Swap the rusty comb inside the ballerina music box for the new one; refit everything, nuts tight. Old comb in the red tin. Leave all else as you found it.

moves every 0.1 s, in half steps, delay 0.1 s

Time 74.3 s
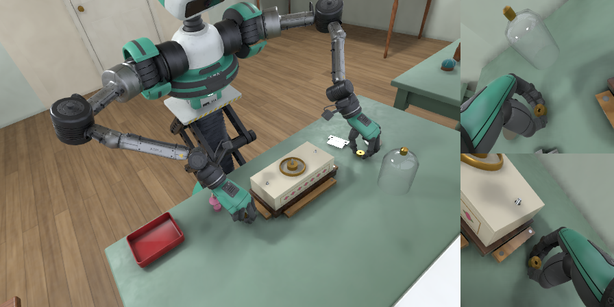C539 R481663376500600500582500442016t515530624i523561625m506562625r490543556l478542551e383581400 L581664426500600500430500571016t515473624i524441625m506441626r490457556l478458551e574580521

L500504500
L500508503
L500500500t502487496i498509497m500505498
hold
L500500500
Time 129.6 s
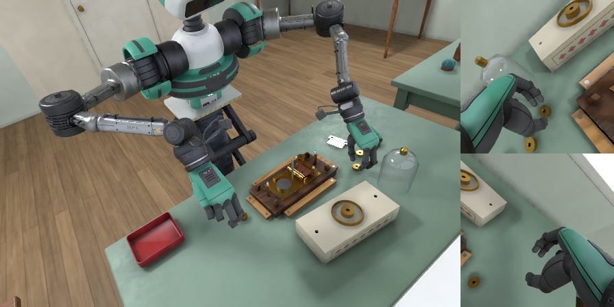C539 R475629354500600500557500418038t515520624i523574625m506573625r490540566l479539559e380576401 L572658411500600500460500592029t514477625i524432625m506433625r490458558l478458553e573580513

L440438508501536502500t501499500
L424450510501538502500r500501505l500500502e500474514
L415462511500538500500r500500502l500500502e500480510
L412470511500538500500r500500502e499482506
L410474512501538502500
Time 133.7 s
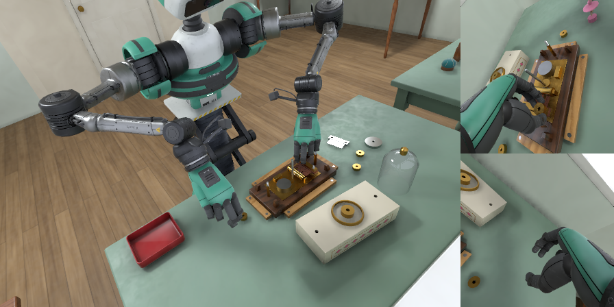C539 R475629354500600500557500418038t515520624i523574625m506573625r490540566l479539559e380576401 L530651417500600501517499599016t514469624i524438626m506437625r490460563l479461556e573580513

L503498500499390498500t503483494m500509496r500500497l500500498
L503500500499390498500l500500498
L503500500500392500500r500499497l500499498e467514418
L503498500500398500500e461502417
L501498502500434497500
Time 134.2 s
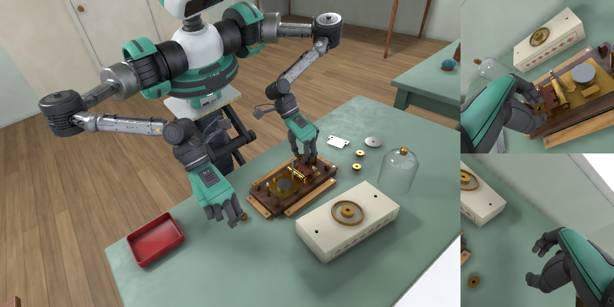C539 R475629354500600500557500418038t515520624i523574625m506573625r490540566l479539559e380576401 L530651417499600500431499572016t515469624i524438626m506438625r490460559l479460553e568588500

L501498502500474497500r500499499l500499499
hold
hold
L503500500500502500500t501486496i499507498m500506498r500499499
L503500500500504500500t500495499i500502499m500502499r500500499
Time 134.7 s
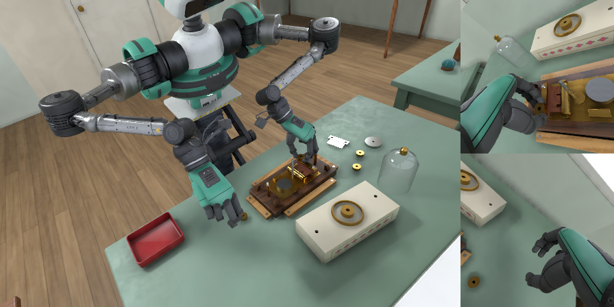C539 R475629354500600500557500418038t515520624i523574625m506573625r490540566l479539559e380576401 L530651417500600500413500549016t515469624i524438625m506438625r490459557l478459552e564588493

L503500500500508500500t500501500i500499500m500499500r500501500
L503500500501514502500t500501500i500498500m500498500r500501501
L500500500501534502500t500501500i499498500m500498500e515486524
L500500500500558500500t499501500i500497500m500497500
L500500500500580500500t499503500i500496500m500497500
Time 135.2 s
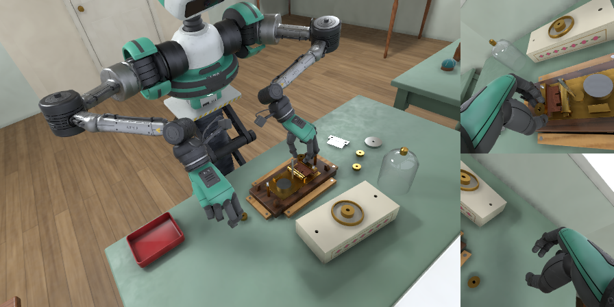C539 R475629354500600500557500418038t515520624i523574625m506573625r490540566l479539559e380576401 L530651417499600500420499559020t516472625i524436625m506436625r490459557l478459551e566587496

L500500500500596500500t499503499i500497500e530488574
L500498500500606500500
L498498501498606501500t500500499i500499500r500500501l500501501
L498500501500596503500t500499500r500500503e510478535
L499498498500586503500m500499500l501501505
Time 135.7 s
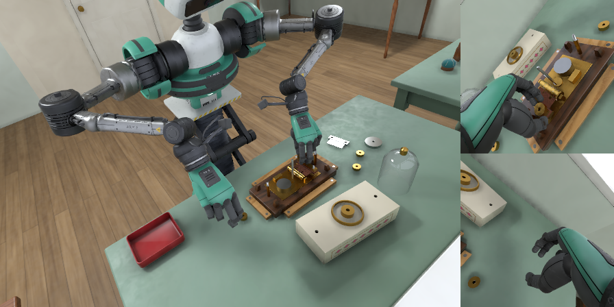C539 R475629354500600500557500418038t515520624i523574625m506573625r490540566l479539559e380576401 L530651417500600501490499599027t515475624i524433625m506433625r490459558l478459552e572584512

L499496498498580501500l500500504
L499498498498576501500r500500502l500501503
L500500500498576501500l500500502e496516483
L497500500498582501500r500500502
L497498500498590501500r500500502l501500502
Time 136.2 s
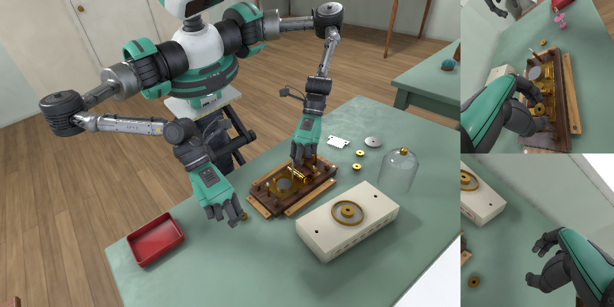C539 R475629354500600500557500418038t515520624i523574625m506573625r490540566l479539559e380576401 L530651417501600501558499581026t515474624i524432625m506432625r490459561l478461557e572583512

L497500500501600502500l500500502e476532439
L498500501501604502500r500500502
L497498500500606500500r500500502l500500501
L498500501500606500500e449508411
L498498501500606500500r500500502
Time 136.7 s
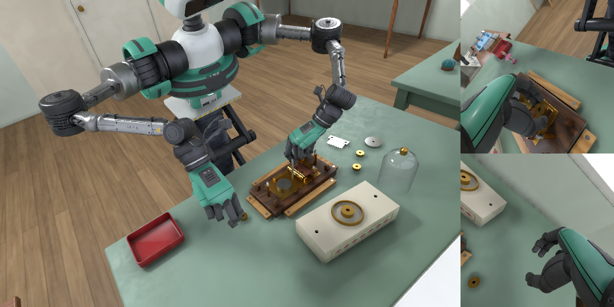C539 R475629354500600500557500418038t515520624i523574625m506573625r490540566l479539559e380576401 L529651417500600500600500508027t515474624i524432625m506432625r490459564l478460559e566590496

L498500501499606498500
L500498500500588497500e443494437
L500498500500548497500
hold
hold
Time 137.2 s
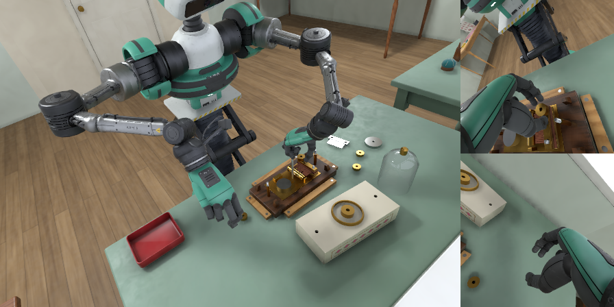C539 R475629354500600500557500418038t515520624i523574625m506573625r490540566l479539559e380576401 L529650417499600500577500436027t515475624i524432625m506432625r490459566l478460559e553590479

hold
Lt500499500
Lt500498500i500502500m500502500
L501500502500498500500t500495500i500505500m500505500
L502500503500496500500t500501500
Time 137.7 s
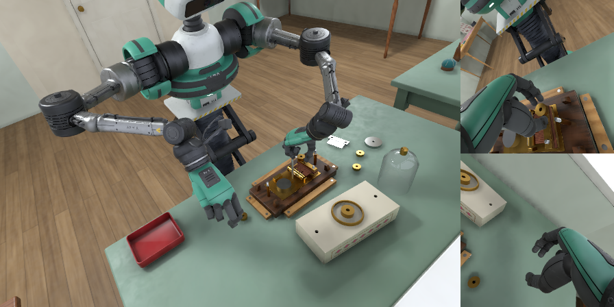C539 R475629354500600500557500418038t515520624i523574625m506573625r490540566l479539559e380576401 L529651417500600500576500435026t515474624i524433625m506433625r490459566l478460559e553590479

L502500503500496500500t500501500i500505500m500505500
L501500502500496500500i500505500m500505500
L500498500500494500500i500505500m500505500
L500500500502490499500t500499500i500501500m500501500
L500500500500456500500t501493499i499503499m500503499r500500499
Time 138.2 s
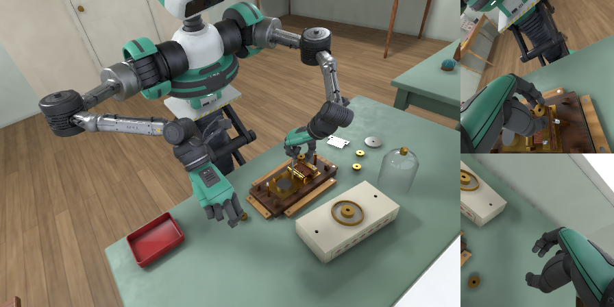C539 R475629354500600500557500418038t515520624i523574625m506573625r490540566l479539559e380576401 L529651417500600500579500438020t515475624i524440626m506439626r490459566l478460559e554590480

L502500499499416498500t501486497i498506498m500506497r500500497l501500498e554498562
L502498499500392500500t502482495i498508497m499508496
L502498499500386500500i498509497r500500497l501500497e560492595
L502498499498384501500t502485496r499500497
L503498500498386501500t502486496l500500498e543474592
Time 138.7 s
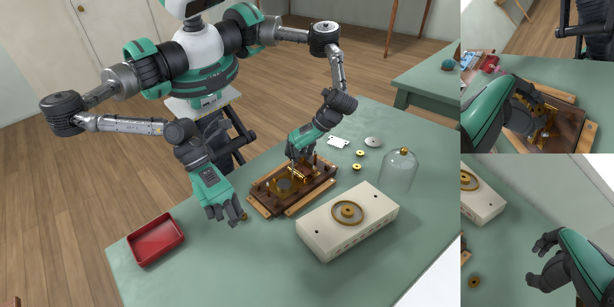C539 R475629354500600500557500418038t515520624i523574625m506573625r490540566l479539559e380576401 L529651417501600501600499504016t514471624i524440625m506440625r491459563l479460557e565590495

L503498500498394501500r500500497l500500498
L503498500497406500500l500500498e519452551
L503498500497414500500r500499497l500499498
L503498500498422501500
L501498502500426500500r500499498l500499498
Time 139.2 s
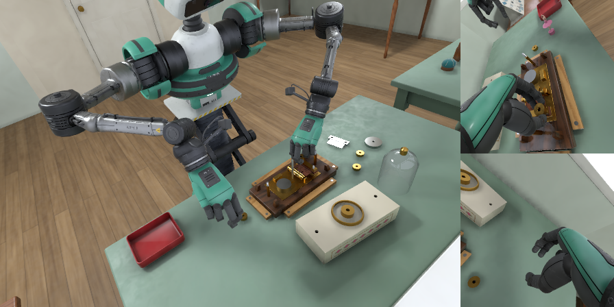C539 R475629354500600500557500418038t515520624i523574625m506573625r490540566l479539559e380576401 L530651417500600501559499581016t514471624i524440626m505440625r490459559l479460554e572580511

L501500502500428500500e502502506
L501500502500420500500i498510496r500499498l500499498e503546505
L502500503499408498500e500562493
L502498503499398498500
L502498503499392498500
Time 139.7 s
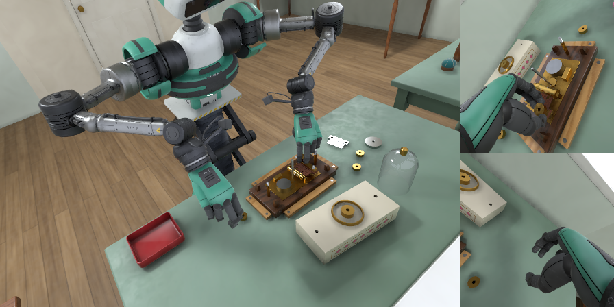C539 R475629354500600500557500418038t515520624i523574625m506573625r490540566l479539559e380576401 L530651417499600501492499600016t514470624i524440625m505440625r490458556l478458551e573584512

L501498502502386499500e469516419
L501498502502384499500e459510407
L500498503500414497500e462500426
L500498503500458497500
hold
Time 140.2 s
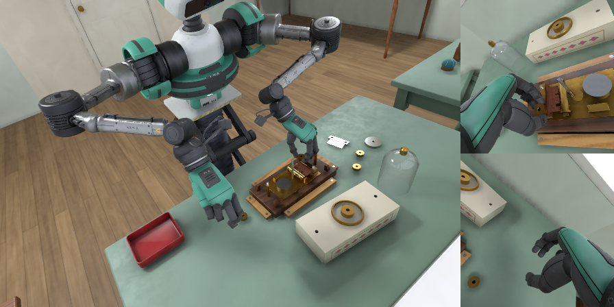C539 R475629354500600500557500418038t515520624i523574625m506573625r490540566l479539559e380576401 L530651417499600499415500553016t515471624i524440625m505440625r490458556l478458551e565588495

hold
Lt501487496i499509497m500506497r499499500
L500498503500504500500t500494499i499504499m500503499r500499500
Lt499500500i499500500m500499500r501500500
L501498502500508500500t500501500i499499500r500501500
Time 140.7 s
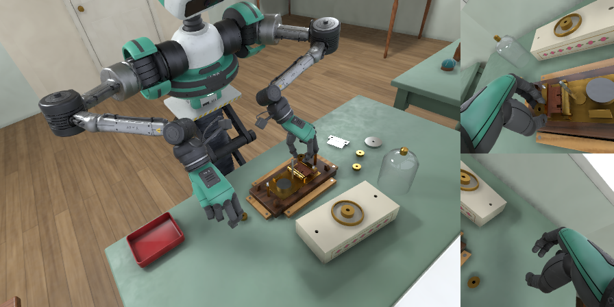C539 R475629354500600500557500418038t515520624i523574625m506573625r490540566l479539559e380576401 L530651417500600500413500549016t515471624i524440625m505440625r490457556l478458551e564588493

L501500502501514502500t500501500i500499500m500498500
L500500500500534500500t500502500i500498500m500498500
L500498500500556500500t500503500i500497500m500497500
L500498500500580500500m500497500e529486562
L500498500500596500500t500501500i500497500m500496500r500500502l500501501
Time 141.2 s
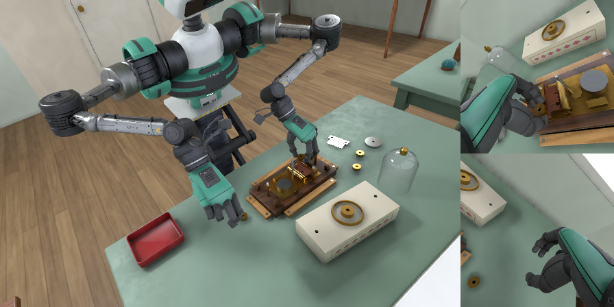C539 R475629354500600500557500418038t515520624i523574625m506573625r490540566l479539559e380576401 L530651417500600500427500568022t515474624i524436626m505437625r490458556l478458551e567587499

L498500501500604500500t500499500r500503503l501503503e526484572
L498500501501604502500i500498500m501498500r500501506l501502505
L499498498500596503500l500501503e510474535
L499498498498586501500r500500503l500500502
L499496498498580501500r500500502l500500502
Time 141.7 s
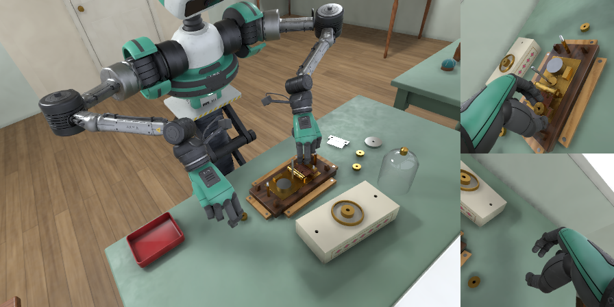C539 R475629354500600500557500418038t515520624i523574625m506573625r490540566l479539559e380576401 L530651417500600502506498600026t515474624i524433626m506433625r490460562l478461555e573582513

L499498498500576503500r500500502
L499498498500576503500r500500502e497516485
L500500500498582501500r500500502l501500502
L500498500500592500500r500500502
L497498500500598500500e477530436
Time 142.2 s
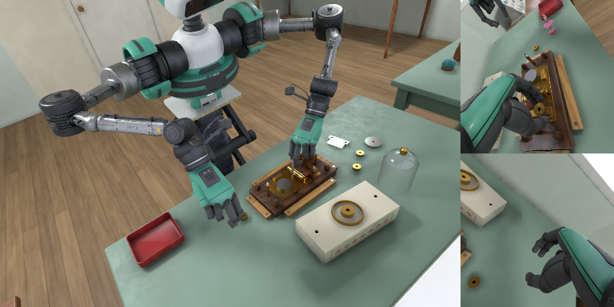C539 R475629354500600500557500418038t515520624i523574625m506573625r490540566l479539559e380576401 L530651417501600501569499572026t515474624i524433626m506433625r490460565l478461558e572585510

L497498500498604501500l500500501
L498500501498606501500e459514414
L498500501500606500500
L498498501502606499500
L498500501502606499500e434498414
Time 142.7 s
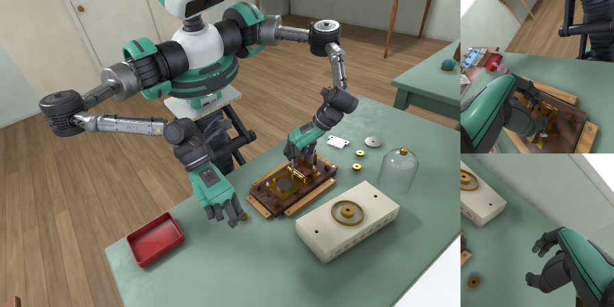C539 R475629354500600500557500418038t515520624i523574625m506573625r490540566l479539559e380576401 L529651417500600500599500488026t515474624i524432626m506433625r490460566l479461559e563590492

L500500500502586499500
L500498500500546497500
L501500502
L502500503499502498500t500499500
hold
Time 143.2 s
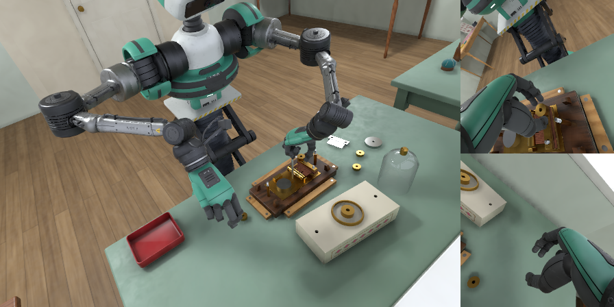C539 R475629354500600500557500418038t515520624i523574625m506573625r490540566l479539559e380576401 L529650417500600500577500436027t515475624i524432626m506433625r490460566l479461559e553590479

L500500500
Lt500499500i500506500m500505500
L500500500502498499500t500501500
L501500502500496500500t500501500i500506500m500505500
L501500502500494500500i500507500m500505500
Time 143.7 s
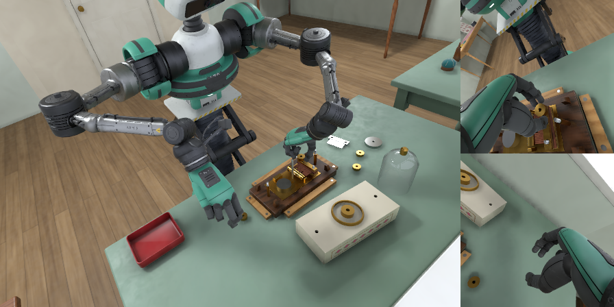C539 R475629354500600500557500418038t515520624i523574625m506573625r490540566l479539559e380576401 L529651417500600500577500436023t515475624i524437626m506436625r490460566l479461559e553590479

Li500506500m500505500
L500498500500496500500t500497500i500503499m500501500
L502500499499476498500t501491498i499504498m500503498r500500498l500500499
L502500499499434498500t501485496i498507496m499506496r500500497l501500497e541498547
L502500499500400500500t501483495i498509496m499508496r500500497
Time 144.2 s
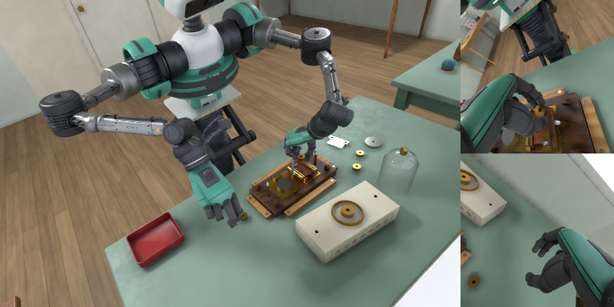C539 R475629354500600500557500418038t515520624i523574625m506573625r490540566l479539559e380576401 L529651417501600500582500443018t515474624i524441626m507439625r490460566l479461559e555590481

L502498499498386501500t501485496r500500497l501499497e563496590
L502498499498384501500r500500497
L502498499498384501500t503486496r500500497l500500498e550480595
L504498499498390501500r500500497l500500498
L503498500498402501500e524460561
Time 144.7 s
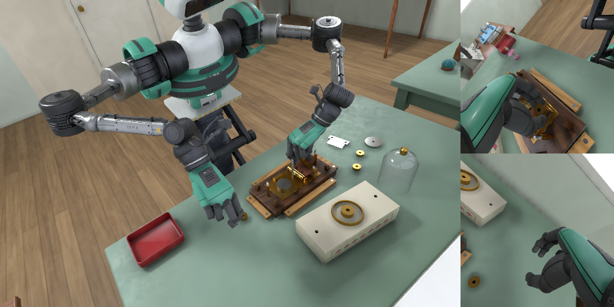C539 R475629354500600500557500418038t515520624i523574625m506573625r490540566l479539559e380576401 L529651417501600501594499535016t514472624i524441625m506440625r490460561l479460555e569588502

L503498500500410500500r500499497l500499498
L503498500500418500500e506446525
L501498502498424501500
L501498502499428498500i498510497r499499499l500499499e501486509
L502500503500422500500e504530509
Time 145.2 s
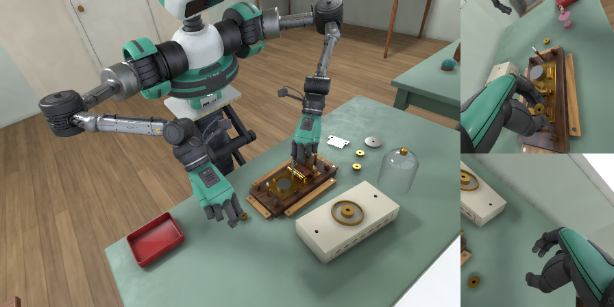C539 R475629354500600500557500418038t515520624i523574625m506573625r490540566l479539559e380576401 L530651417500600501542499591016t514471623i524441625m506440625r490459557l479459552e572577512

L502500503500412500500e502558499
L502498503499400498500r500499499
L502498503499392498500
L502498503499386498500
L501498502500384497500
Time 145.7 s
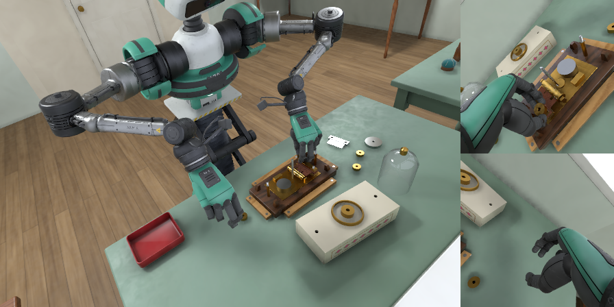C539 R475629354500600500557500418038t515520624i523574625m506573625r490540566l479539559e380576401 L530651417499600500463499593015t515471623i525440626m506440625r490458556l478458551e571586508

L500498503500398497500e457510415
L500498503500440497500
hold
hold
hold
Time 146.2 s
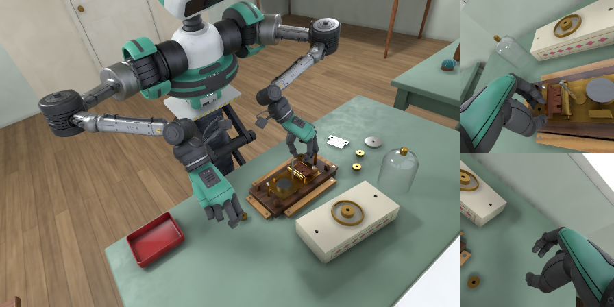C539 R475629354500600500557500418038t515520624i523574625m506573625r490540566l479539559e380576401 L530651417500600499413500549015t515471623i525441626m506440625r490458556l478458551e564589494

Lt501491498i498507497m500504498
L500498503501504502500t500498500i499502500m500501500
L500498503501508502500t500501500i500499500m500499500
L498498501500514500500t500501500i500499500m500499500
L500500500500534500500t500502500i500498500m500498500e513488522
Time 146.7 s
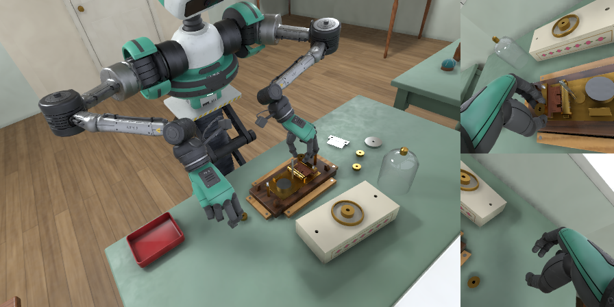C539 R475629354500600500557500418038t515520624i523574625m506573625r490540566l479539559e380576401 L530651417499600500415499552018t515472624i525439626m506439625r490458556l478458551e565589494

L500500500500556500500t500502500i500498500m500498500
L500500500500580500500t500503500i500497500m500497500
L500498500500596500500e529488572
L500498500500604500500t500501500i500496500m500497500r500501502l500501501
L498498501500604500500t500498500i499496499r500500503e519482558
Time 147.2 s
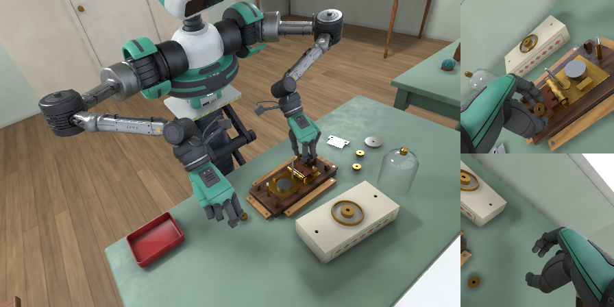C539 R475629354500600500557500418038t515520624i523574625m506573625r490540566l479539559e380576401 L530651417500600501462499593025t515476624i525435626m506435625r490458556l478458551e570586506

L498500501498596501500m501498500r500501503l501502505e511474536
L500498497498586501500i499499500r500501507l500500504
L500496497500580503500l500501503
L500496497500578503500l500500502
L500498500498578501500r500500502e496516483
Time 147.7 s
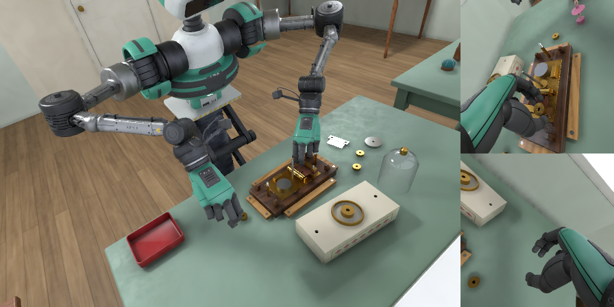C539 R475629354500600500557500418038t515520624i523574625m506573625r490540566l479539559e380576401 L530651417500600501541499591026t515474624i524432626m507433625r490460564l478460556e573582514

L500500500498584501500l501500502
L498500501500594500500r500500501
L497500500501600502500e475530434
L497498500500604500500l500500501
L498498501500606500500
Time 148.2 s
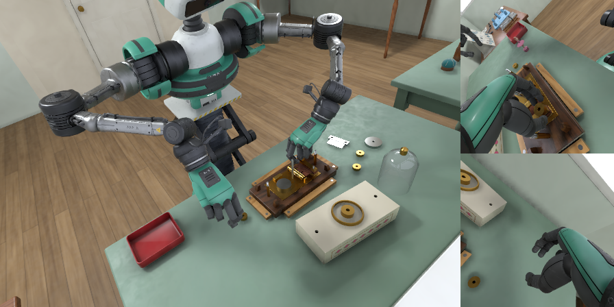C539 R475629354500600500557500418038t515520624i523574625m506573625r490540566l479539559e380576401 L530651417500600501594500534026t515474624i524432626m507433625r490460566l479460558e570588504

L497500502500606500500e448508412
L498500501500606500500
L498498501500606500500t500500501
L500500503502584499500e448494437
L500500500500544497500
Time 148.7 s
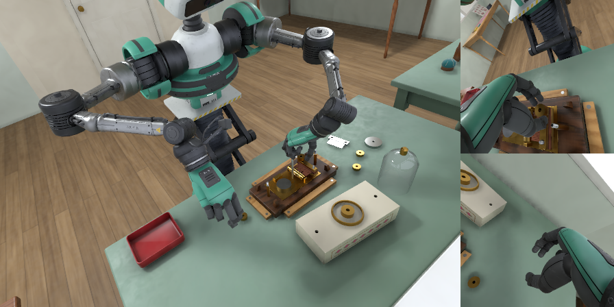C539 R475629354500600500557500418038t515520624i523574625m506573625r490540566l479539559e380576401 L529650417499600500583501444027t515475625i524432626m507433625r490460566l479460559e556591483

hold
hold
Lt500499499
Lt500497499i500506500m500505500
L503498500500496500500t500498500
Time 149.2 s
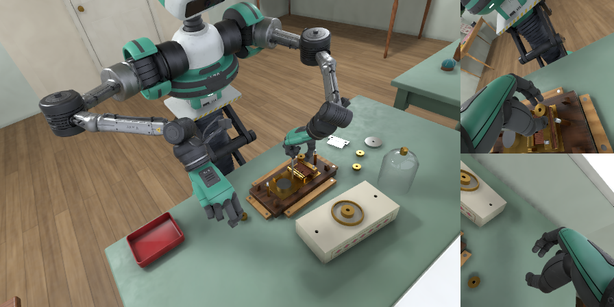C539 R475629354500600500557500418038t515520624i523574625m506573625r490540566l479539559e380576401 L529651417500600500576500435027t515475625i524432626m507433625r490460566l479460559e553590479

L503498500500494500500t500499500i500506500m500505500
Li500506500m500505500
L498500501500496500500i500507500m500501500
L500500500500494500500t500495499i499503499m500502499
L500500500500486500500t501487497i499504498m499504498r500500498l500500498
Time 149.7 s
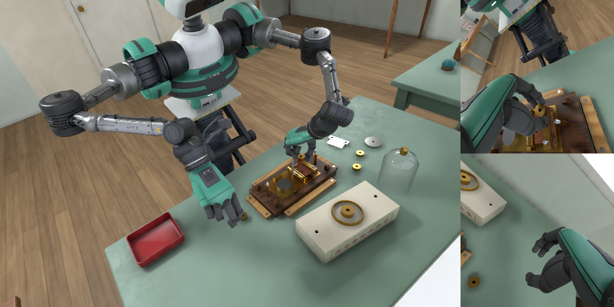C539 R475629354500600500557500418038t515520624i523574625m506573625r490540566l479539559e380576401 L529650417500600500579500438019t515474625i524441627m507438626r490460566l479460559e554590479

L502500499500472500500t501486496i499505497m499505497r500500497
L500500500500448500500l501500497
L500500500499418498500i498507498m500507498r500500497e549498563
L500498500499398498500t502488497r500500497l501499498
L502498499500392500500t502487497i498508498m500507498l500499498e555490588
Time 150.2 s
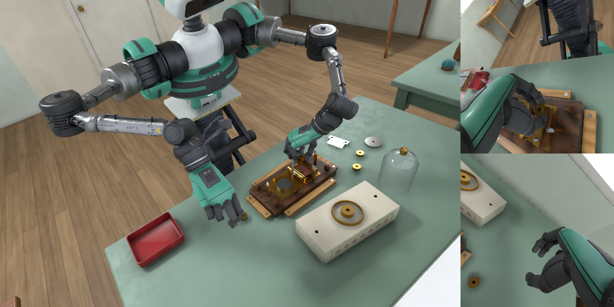C539 R475629354500600500557500418038t515520624i523574625m506573625r490540566l479539559e380576401 L529651417501600500598499480016t514471624i524440626m506439625r490460562l479460556e560591487

L503500500498392501500t502485497i498509497m500508497r500500497l500500498
L503500500498392501500t503483496l500500498
L503500500498398501500t503483495i498510496m500509496r500499497l500499498e528468571
L503500500500410500500l500499498e516450547
L503500500500418500500r500499498
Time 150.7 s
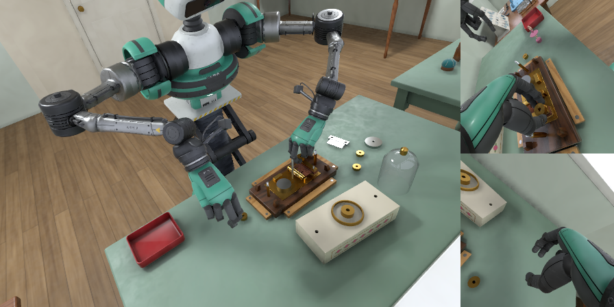C539 R475629354500600500557500418038t515520624i523574625m506573625r490540566l479539559e380576401 L529650417500600501579499562016t514471624i524440626m506439625r490460559l479459553e571586508

L503500500499424498500
L501500502499428498500
L501500502500430500500r499499499l500499499e502508506
L502502503500420500500e502548503
L502502503500404500500
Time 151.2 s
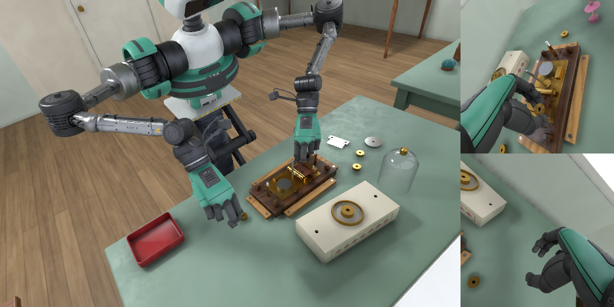C539 R475629354500600500557500418038t515520624i523574625m506573625r490540566l479539559e380576401 L530651417500600501516499599016t515470624i524440625m507439625r490458556l478458551e573578513

L504500502500392500500
L501500502502390499500
L501500502502390499500
L501500502502390499500e462518414
L502500503499418498500
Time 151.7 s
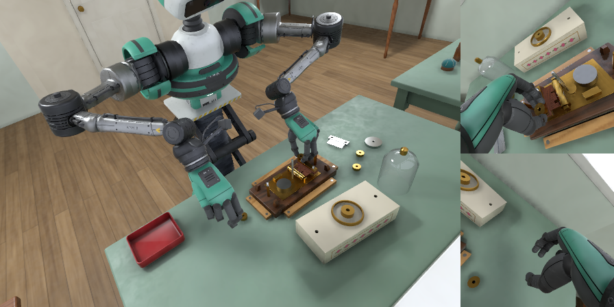C539 R475629354500600500557500418038t515520624i523574625m506573625r490540566l479539559e380576401 L530650417499600500429499571016t515470624i524440625m507439625r490458556l478458551e569587502

L501500502500460497500
hold
hold
Lt501484495i498509497m499508497r500499500
L501500502500502500500t500492498i499504499m500504499
L501500502500504500500t500501500i500499500m501500500r500501500
